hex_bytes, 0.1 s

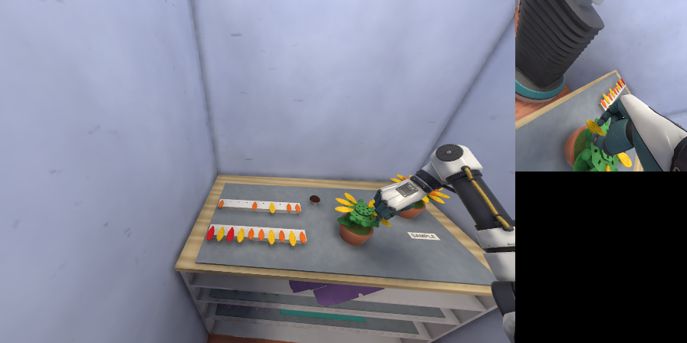R 410 431 386, -5 98 17, -97 0 -24, 6, tips 15 32 124, 15 62 125, 7 44 68, -10 42 60, -21 40 55. Base. Head -10 31. Camera 626, 0 55 84, 100 0 0

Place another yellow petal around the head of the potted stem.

8087FA818800800800FFF800800800800800800800800800800800800800800800800800800800800
